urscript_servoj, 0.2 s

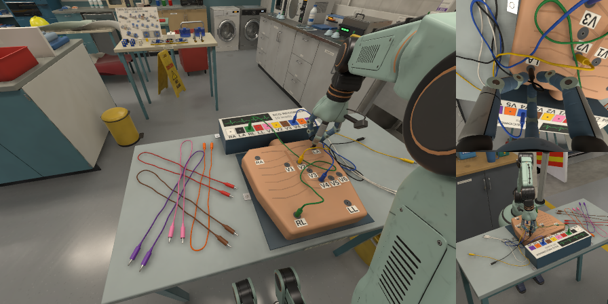R joints 27 8 86 6 74 -104, 436 -197 105, 0 1 -100, 25 97 1, 16, tips 0 -15 147, 15 9 146, -14 8 147. Torso joints 86. Base. Head -13 46. Camera 80 192 484, 68 -16 -72, -22 -97 0
servoj([0.4718, 0.1428, 1.5096, 0.1128, 1.2920, -1.8081])
rq_move(226)
set_thumb([0.000, -0.015, 0.147])
set_index([0.015, 0.009, 0.146])
set_middle([-0.014, 0.008, 0.147])
set_torso([0.086])
set_base([0.000, 0.000, 0.0000])
set_head([-0.2245, 0.7988])

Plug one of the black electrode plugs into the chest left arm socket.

rq_move(243)
set_thumb([0.000, -0.010, 0.147])
set_index([0.012, 0.007, 0.146])
set_middle([-0.009, 0.005, 0.147])
set_base([0.000, 0.000, 0.0001])
set_head([-0.2234, 0.7992])
